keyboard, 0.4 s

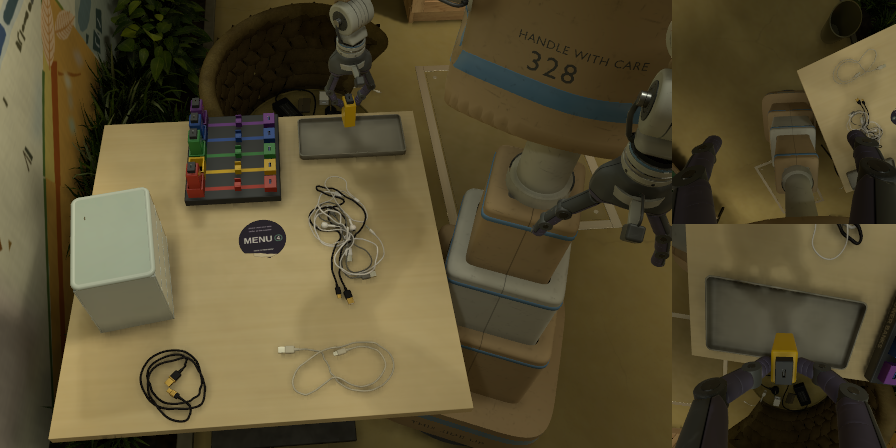R 42 1018 1051, 1 100 0, -98 1 -20, 20, tips 0 -19 145, 0 18 146. L 343 667 440, 0 100 0, -95 0 30, 126, tips 0 75 146, 0 -74 147. Base. Camera 1124, 1 82 57, 100 -1 0

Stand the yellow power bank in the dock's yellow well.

R> a67 r49 s31 e1 x15
